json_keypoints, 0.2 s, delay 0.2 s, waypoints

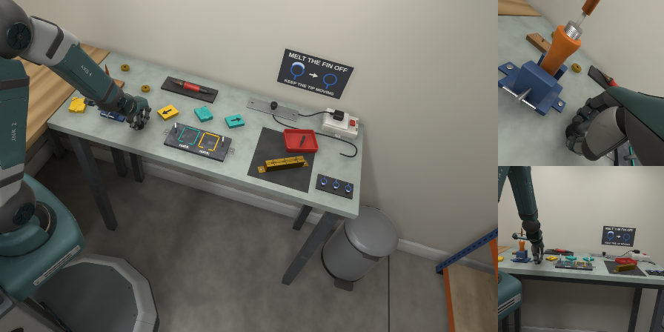R 502 129 18, 0 0 -100, 97 25 0, 20, tips 16 30 123, 24 66 125, 6 66 125. Base. Camera 23 -530 860, 55 27 -79, 59 -79 14
{"arm": {"points": [502.5, 128.8, 138.2, 482.7, 123.9, 18.2, 521.8, 133.8, 18.1], "thumb": [15.5, 30.3, 123.5], "index": [23.6, 65.6, 124.9], "middle": [5.6, 65.8, 124.7]}, "base": [0.0, 0.0, 0.000]}

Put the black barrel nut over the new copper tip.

{"arm": {"points": [502.0, 147.3, 271.6, 489.7, 144.1, 151.6, 514.3, 150.4, 151.6], "thumb": [17.3, 47.7, 117.4], "index": [22.0, 55.6, 121.9], "middle": [5.8, 56.5, 121.2]}, "base": [-0.1, 0.0, -0.001]}
